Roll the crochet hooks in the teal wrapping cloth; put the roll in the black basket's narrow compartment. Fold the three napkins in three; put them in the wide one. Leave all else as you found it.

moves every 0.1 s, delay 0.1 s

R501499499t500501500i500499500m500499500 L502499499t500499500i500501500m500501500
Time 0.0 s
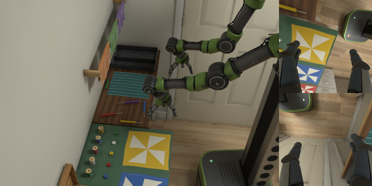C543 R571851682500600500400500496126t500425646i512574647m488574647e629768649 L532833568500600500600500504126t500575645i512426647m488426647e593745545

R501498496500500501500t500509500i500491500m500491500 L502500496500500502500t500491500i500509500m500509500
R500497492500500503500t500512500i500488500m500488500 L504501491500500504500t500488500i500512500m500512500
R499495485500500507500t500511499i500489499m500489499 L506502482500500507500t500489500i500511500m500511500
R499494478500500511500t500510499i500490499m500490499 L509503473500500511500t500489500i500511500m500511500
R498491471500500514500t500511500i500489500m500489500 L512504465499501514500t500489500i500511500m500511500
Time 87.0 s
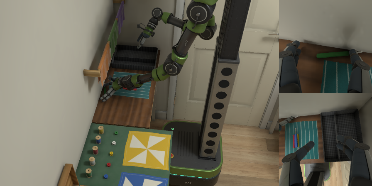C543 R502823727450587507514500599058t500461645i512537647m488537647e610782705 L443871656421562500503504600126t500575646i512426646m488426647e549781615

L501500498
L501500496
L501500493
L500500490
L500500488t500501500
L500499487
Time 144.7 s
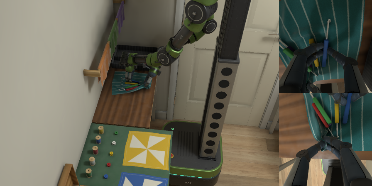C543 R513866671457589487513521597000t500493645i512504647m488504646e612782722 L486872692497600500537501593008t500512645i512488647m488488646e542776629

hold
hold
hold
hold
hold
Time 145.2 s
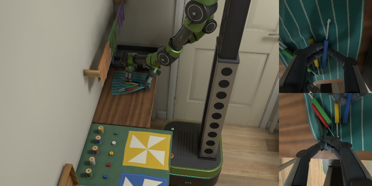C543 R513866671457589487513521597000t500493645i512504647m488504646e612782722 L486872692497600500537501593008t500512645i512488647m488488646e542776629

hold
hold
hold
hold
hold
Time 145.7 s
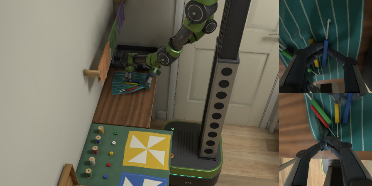C543 R513866671457589487513521597000t500493645i512504647m488504646e612782722 L486872692497600500537501593008t500512645i512488647m488488646e542776629

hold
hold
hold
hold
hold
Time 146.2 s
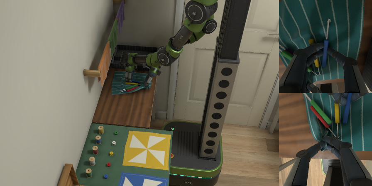C543 R513866671457589487513521597000t500493645i512504647m488504646e612782722 L486872692497600500537501593008t500512645i512488647m488488646e542776629

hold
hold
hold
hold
Lt500492498
hold
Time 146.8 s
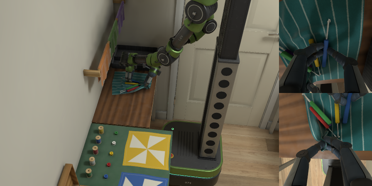C543 R513866671457589487513521597000t500493645i512504647m488504646e612782722 L486872692497600500537501593008t500512645i512488647m488488646e542776629

hold
R500499499501500499500 L500498499
R500500497501500498500 L500497500
R500500494503499496500 L501494500
R500501491504499494500 L501490500
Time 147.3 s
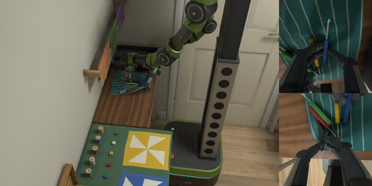C543 R513866670458590487513520597000t500493645i512504647m488504646e611782722 L486872692497600500537501593008t500513646i512488647m488488646e542776629

R499501489506499492500 L501487500
R498501487507499491500 L501484500
R498502486507499489500 L501484501500500501500
R498503485507499489500 L500484503500499501500
R498504484506499488500 L499485506500498502500
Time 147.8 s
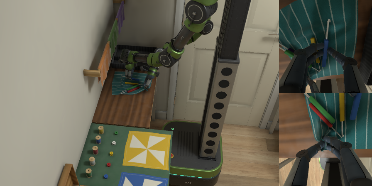C543 R512867666470595494513510599000t500493645i512504647m488504646e603784720 L486866692496600501537501593008t500513646i512488646m488488646e545777627

R498506484505499487500 L498485508501497503500
R498506484504500488500 L498487509501496504500
R499507486503500488500 L498489509501496504500
R499506488502500490500 L499491508501497504500
R499504491501500493500 L498493506t500491496
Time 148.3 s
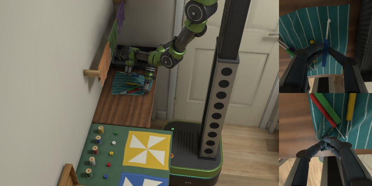C543 R511870660486599500514502599000t500493645i512504647m488504646e592785715 L485861696492600501533502595008t500513646i512488646m488488646e547778627

R500502494501500496500 L499495503500498502500
L500497502500499501500
hold
hold
hold
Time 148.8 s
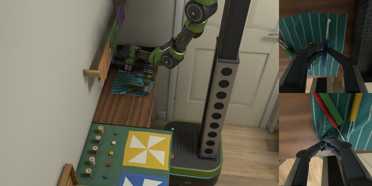C543 R511871658491600501514500599000t500493645i512504647m488504646e589785714 L484860697490599501531502595008t500513646i512488646m488488646e548778627

hold
hold
R500499497t500513494i500489495m500492496
R500499494t500503497i500499497m500501498
R500498492t500487500i500516500m500516501
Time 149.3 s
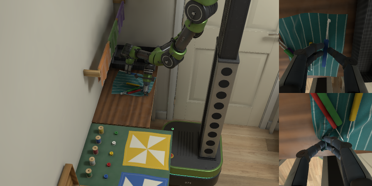C543 R511871657491600501514500599000t500493645i512504647m488504646e589785714 L484860697490599501531502595008t500513646i512488646m488488646e548778627

R500496491t500479501i500521500m500524501
R498490494t500477501i500525500m500523501
R497487496i500516500
R497489499
Rt500498500i500503500
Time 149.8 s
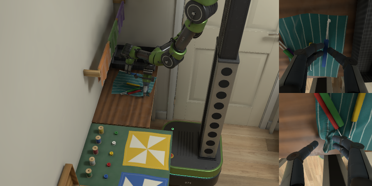C543 R510868655491600501514500599042t500469645i512529647m488529647e588785713 L484860697490599501531502595008t500513646i512488646m488488646e548778627

hold
hold
hold
hold
hold
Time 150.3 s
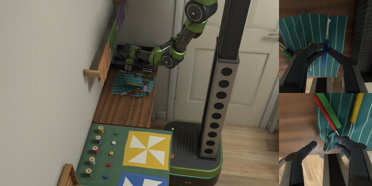C543 R510867655491600501514500599045t500468645i512531647m488531647e588785713 L484860697490599501531502595008t500513646i512488646m488488646e548778627

hold
hold
hold
hold
hold
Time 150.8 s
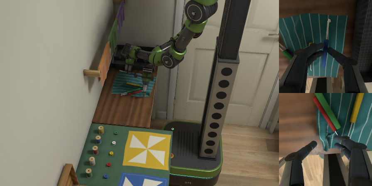C543 R510867655491600501514500599045t500468645i512531647m488531647e588785713 L484860697490599501531502595008t500513646i512488646m488488646e548778627

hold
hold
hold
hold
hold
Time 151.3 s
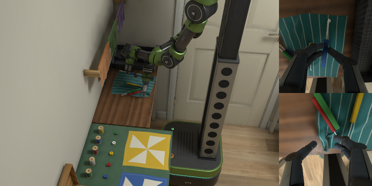C543 R510867655491600501514500599045t500468645i512531647m488531647e588785713 L484860697490599501531502595008t500513646i512488646m488488646e548778627

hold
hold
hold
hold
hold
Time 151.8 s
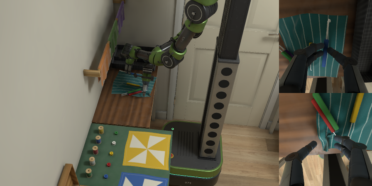C543 R510867655491600501514500599045t500468645i512531647m488531647e588785713 L484860697490599501531502595008t500513646i512488646m488488646e548778627

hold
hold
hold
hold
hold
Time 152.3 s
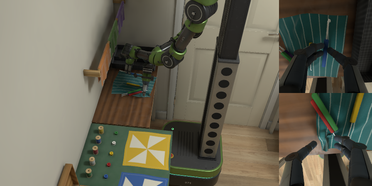C543 R510867655491600501514500599045t500468645i512531647m488531647e588785713 L484860697490599501531502595008t500513646i512488646m488488646e548778627

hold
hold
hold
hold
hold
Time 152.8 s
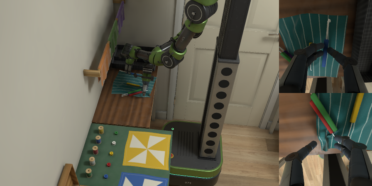C543 R510867655491600501514500599045t500468645i512531647m488531647e588785713 L484860697490599501531502595008t500513646i512488646m488488646e548778627

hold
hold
R506498500500500502500
R511496501501500505500
R518494504502500509500
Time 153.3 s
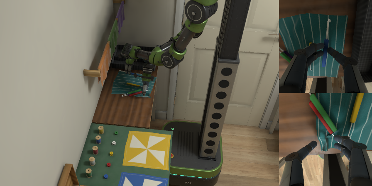C543 R511867655490599501514500599045t500468645i512531647m488531647e590785714 L484860697490599501531502595008t500513646i512488646m488488646e548778627

R523493508502500511500
R524493517501500511500
R521494526501499510500
R517496535501499508500
R513498541501500506500
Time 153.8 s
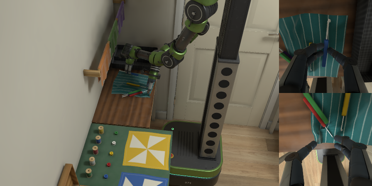C543 R518864661476597503513500599045t500468645i512531647m488531647e604783723 L484860697490599501531502595008t500513646i512488646m488488646e548778627

R511498544501500505500
R510499546501500504500
R509498546501500504500
R507497545
R502494544
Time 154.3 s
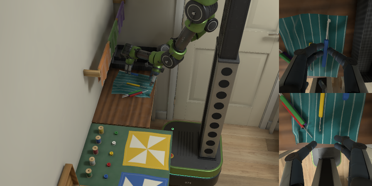C543 R522864680470595504513500599045t500468645i512531647m488531647e618780724 L484860697490599501531502595008t500513646i512488646m488488646e548778627

R497490544
R493488543500500499500
R490486543 L500499499
R489486543501500498500 L500499496
R488485543501501498500 L500500493
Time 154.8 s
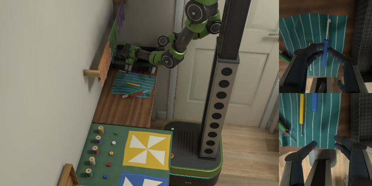C543 R520860698470595503513501599045t500468645i512531647m488531647e621780713 L484860697490599501531502595008t500513646i512488646m488488646e548778627

R488485543501501497500 L500502488500500499500
R486485542 L500503483500500498500
R484486542 L501505479500501497500
R483486541 L502507476499501497500
R483488537 L504509476499501496500
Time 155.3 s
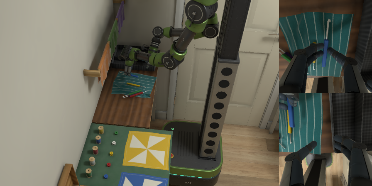C543 R515854716473596504514500599045t500468645i512531647m488531647e612782707 L484861691492600501531501595008t500513646i512488646m488488646e549779624

R484489533 L505510477499501497500
R488491526 L505511480500501497500
R492493519 L505512483500501498500t500490496m500506498
L505511488
L504509492
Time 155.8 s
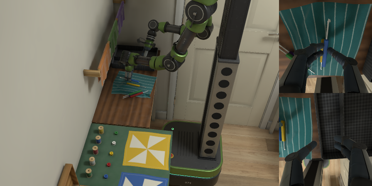C543 R509850727473596504514500599045t500468645i512531647m488531647e604783707 L485866683496600501533500594008t500513646i512488646m488488646e550780621

R500499501
hold
L501500499
hold
hold
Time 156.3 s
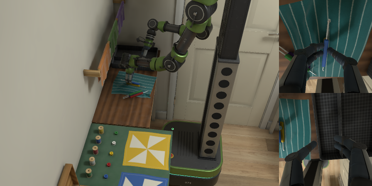C543 R509850728473596504514499599045t500468645i512531647m488531647e604784707 L486867682496600501533501594008t500513646i512488646m488488646e550780621

hold
hold
hold
L500501499
L500503498
L500505498
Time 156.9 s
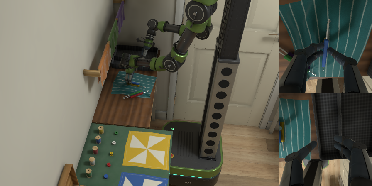C543 R509850728473596504514499599045t500468645i512531647m488531647e604784707 L486868682496600501533501594008t500513646i512488646m488488646e549780621

L500505498
hold
hold
hold
hold
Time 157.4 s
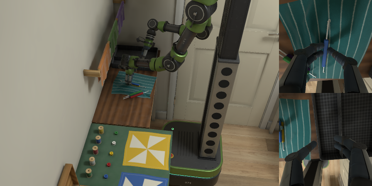C543 R509850728473596504514499599045t500468645i512531647m488531647e604784707 L485869681496600501533501594008t500513646i512488646m488488646e549780621

hold
Lt500495498i500504499m500503499
Lt500500501i500501500m500501500
Lt500502500i500499500m500499500
Lt500503500i500497500m500497500
Lt500503499i500496499m500496499
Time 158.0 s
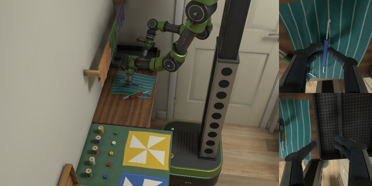C543 R509850728473596504514499599045t500468645i512531647m488531647e604784707 L485869681496600501533501594012t500515646i512487647m488486647e549780621

Lt500508500i500492500m500492500
Lt500514500i500486500m500486500
hold
Li500492500
hold
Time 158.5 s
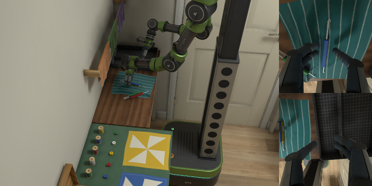C543 R509850728473596504514499599045t500468645i512531647m488531647e604784707 L486869681496600501533501594040t500529646i512473647m488472647e549780621

hold
hold
hold
hold
hold
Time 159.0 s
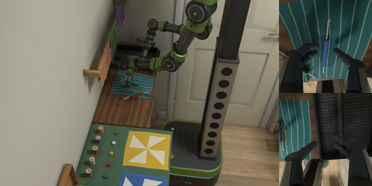C543 R509850728473596504514499599045t500468645i512531647m488531647e604784707 L485869681496600501533501594042t500530646i512471647m488471647e549780621

hold
hold
L501494499
L501488499
L502482497500498500500
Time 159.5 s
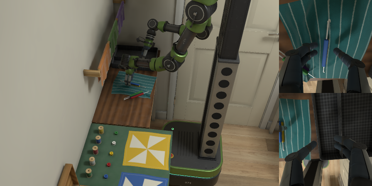C543 R509850728473596504514499599045t500468645i512531647m488531647e604784707 L486868681496600501533501594042t500530646i512471647m488471647e549780621

L503480494500495500500
L504483487500489500500
L507490481500484500500
L508495477501480500500
L509498475501479500500
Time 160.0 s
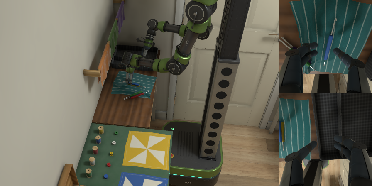C543 R509850728473596504514499599045t500468645i512531647m488531647e604784707 L487862676496600500518500598042t500530646i512471647m488471647e557783615

L509499474501478500500
L510499474501478500500
L510499474501477500500
L510499474500477500500
L509499474500477500500
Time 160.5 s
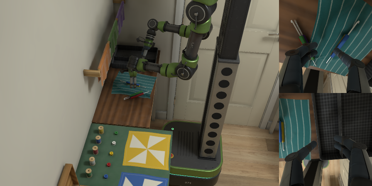C543 R509850728473596504514499599045t500468645i512531647m488531647e604784707 L491862666497600501486499599042t500530646i512471647m488471647e568785608

L509500475500478500500
L508504477500480499500
L508508480500482498500
L506511484500486498500
L504510489500490498500
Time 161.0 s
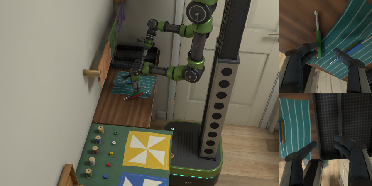C543 R509850728473596504514499599045t500468645i512531647m488531647e604784708 L494864657499600500459499591042t500530646i512471647m488471647e576785604

L503507493
L502503497500497499500
hold
hold
hold
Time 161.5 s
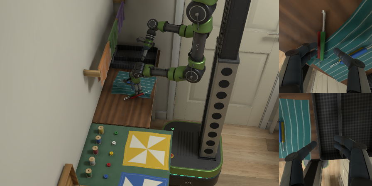C543 R509850728473596504514499599045t500468645i512531647m488531647e604784708 L494866655500600500454500589042t500530646i512471647m488471647e577785604

L501501498
L501502496
L502503493
L502504491
L503507490
L502509491499500501500
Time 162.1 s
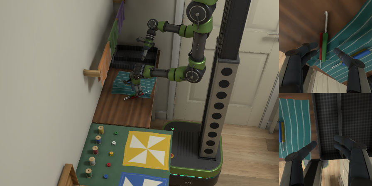C543 R509850728473596504514499599045t500468645i512531647m488531647e604784708 L494868652500600500454500589042t500530646i512471647m488471647e577785603

L502511494
L501512497
L500510499
L500507499
hold
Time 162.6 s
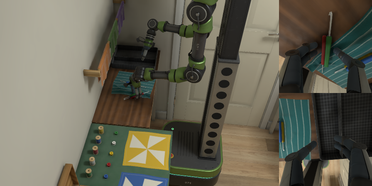C543 R509850728473596504514499599045t500468645i512531647m488531647e604784708 L495872651500600499455500589042t500530646i512471647m488471647e577785604

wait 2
L501500500
L501500500t500495500i500504500m500504500
Lt500494500i500505500m500505500
Lt500494500i500505500m500505500
Lt500494500i500505500m500505500
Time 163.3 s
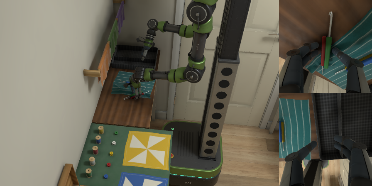C543 R509850728473596504514499599045t500468645i512531647m488531647e604784708 L495872651500600499455500589032t500525646i512476647m488475646e576785604

Lt500494500i500505500m500505500
Lt500494500i500505500m500505500
Lt500494500i500505500m500505500
Lt500494500i500505500m500505500
Lt500499500i500501500m500505500
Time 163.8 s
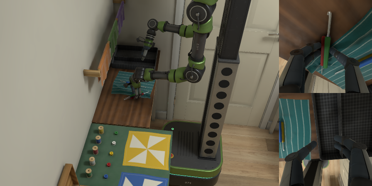C543 R509850728473596504514499599045t500468645i512531647m488531647e604784708 L495872651500600499455500589019t500517646i512481647m488481647e576785604

Lt500495498i500504499m500503499
Lt500491497i500507498m500506498
Lt500487495i500510497m500508497
hold
hold
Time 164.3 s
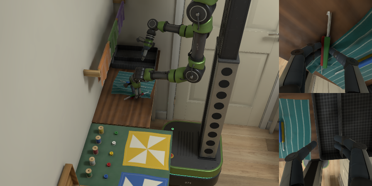C543 R509850728473596504514499599045t500468645i512531647m488531647e604784708 L495872651500600499455500589016t500516646i512482647m488482647e576785604

hold
hold
hold
hold
hold
hold
hold
hold
hold
hold
Lm500509497
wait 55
Lt500490496
hold
hold
hold
hold
hold
hold
hold
hold
hold
hold
hold
hold
hold
hold
hold
hold
hold
L501496500
L501493500
L501491500
L501491500
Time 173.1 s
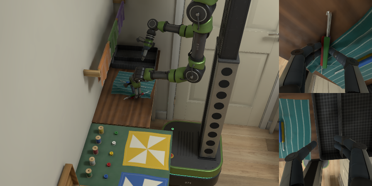C543 R509850728473596504514499599045t500468645i512531647m488531647e604784708 L495871651500600499455500589016t500515645i512482647m488482647e577785603

L501490500
L501490500
L501490500
L501490499
L501493499
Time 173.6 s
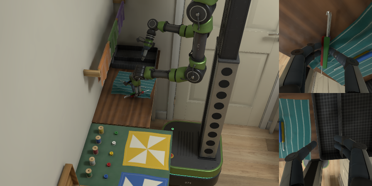C543 R509850728473596504514499599045t500468645i512531647m488531647e604784708 L495868651499600499455500589016t500515645i512482647m488482647e578785603

hold
hold
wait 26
Lt500490497
hold
hold
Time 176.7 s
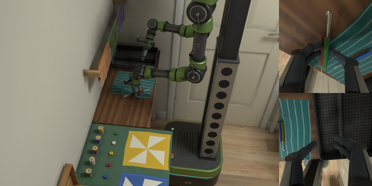C543 R509850728473596504514499599045t500468645i512531647m488531647e604784708 L495866651500600499455500589016t500516646i512482647m488482647e578785603

Lt500490496
hold
hold
hold
hold
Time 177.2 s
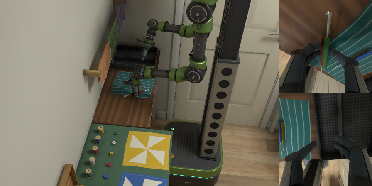C543 R509850728473596504514499599045t500468645i512531647m488531647e604784708 L495866651500600499455500589016t500516646i512482647m488482647e578785603

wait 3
L500496502501501500500
L499493505501503500500
L498490509501506500500
L497489512501509500500
L496492514502512500500
L495495515502514500500
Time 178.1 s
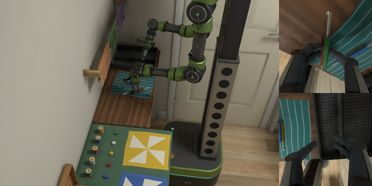C543 R509850728473596504514499599045t500468645i512531647m488531647e604784708 L493863655500600501463499593016t500516646i512482647m488482647e576785604

L495498516502516500500
L495499516502516500500
L495499516503516500500
L495500515503516501500
L494500516503517501500
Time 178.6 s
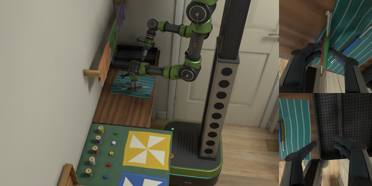C543 R509850728473596504514499599045t500468645i512531647m488531647e604784707 L491863661500600504484496599016t500516646i512482647m488482647e570785607

L495500516503517501500
L495499516503517500500
L495499516503516500500
L495500516502516500500
L494500516502516501500
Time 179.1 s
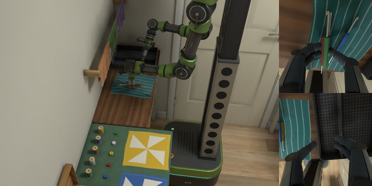C543 R509850728473596504514499599045t500468645i512531647m488531647e604784707 L489863668501600507508492599016t500515646i512482647m488482647e562784611

L495500516503517501500
L495500515503516501500
L496503514503514500500
L498506513504511500500
L499508510504508500500
